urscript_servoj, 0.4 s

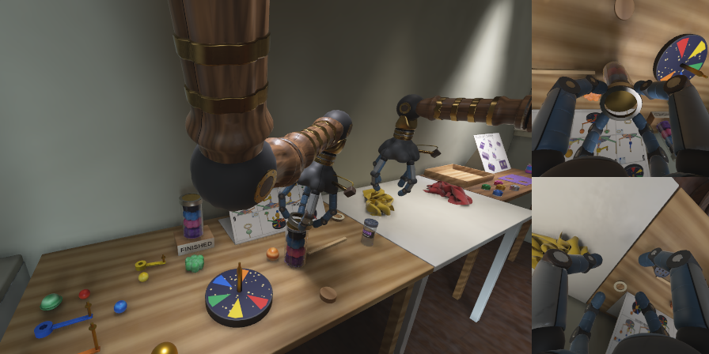R joints -101 -48 85 93 44 -84 -73, 616 -481 201, 8 -3 -100, 0 100 -3, 90, tips 0 -55 179, 55 0 179, 0 55 179, -55 0 178. L joints -8 20 -45 83 3 -105 25, 539 -82 160, 7 22 -97, -90 43 3, 69, tips 0 45 178, 43 0 178, 0 -44 178, -46 0 178. Torso joints 591. Base. Camera -36 247 516, 89 -32 -33, -33 -94 4
servoj([-1.7660, -0.8330, 1.4896, 1.6196, 0.7694, -1.4718, -1.2806]) # right
rq_move(138) # right
set_thumb([0.000, -0.055, 0.179]) # right
set_index([0.055, 0.000, 0.179]) # right
set_middle([0.000, 0.055, 0.179]) # right
set_ring([-0.055, 0.000, 0.178]) # right
servoj([-0.1420, 0.3572, -0.7828, 1.4564, 0.0554, -1.8339, 0.4358]) # left
rq_move(164) # left
set_thumb([0.000, 0.045, 0.178]) # left
set_index([0.043, 0.000, 0.178]) # left
set_middle([0.000, -0.044, 0.178]) # left
set_ring([-0.046, 0.000, 0.178]) # left
set_torso([0.591])
set_base([0.000, 0.000, 0.0000])

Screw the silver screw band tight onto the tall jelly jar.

set_thumb([0.000, -0.054, 0.179]) # right
servoj([-0.0912, 0.3210, -0.7594, 1.4920, 0.0852, -1.7933, 0.3814]) # left
rq_move(184) # left
set_thumb([0.000, 0.024, 0.170]) # left
set_index([0.015, 0.001, 0.166]) # left
set_middle([0.000, -0.016, 0.167]) # left
set_ring([-0.017, 0.000, 0.166]) # left
